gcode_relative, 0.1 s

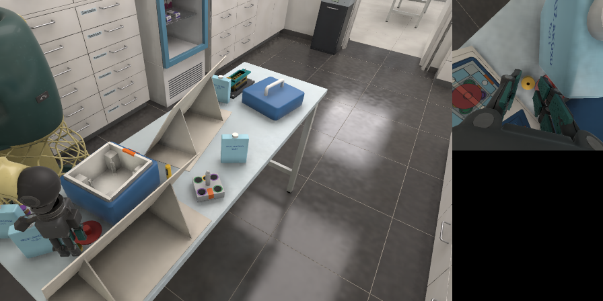R 709 -478 870, 0 1 -100, -37 93 1, 35. Base. Camera 1198 -757 1589, -20 72 -67, 95 31 4

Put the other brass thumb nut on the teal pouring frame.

G91 G1 X0.1 Y0.3 Z-5.8
